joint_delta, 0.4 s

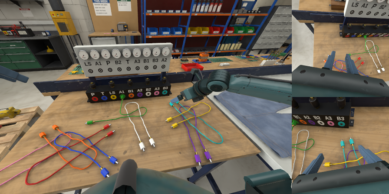R joints 98 73 -101 122 69 -55 36, 490 -263 116, 57 20 -80, 35 -94 1, 110. L joints 142 78 -113 109 100 -80 17, 458 364 301, 54 -15 -83, -26 -97 1, 32. Torso joints 335. Base. Camera 114 -13 454, 77 -11 -63, -15 -99 0

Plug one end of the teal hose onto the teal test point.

R483479497471481518506460 L499500500500500501500500 B500500500
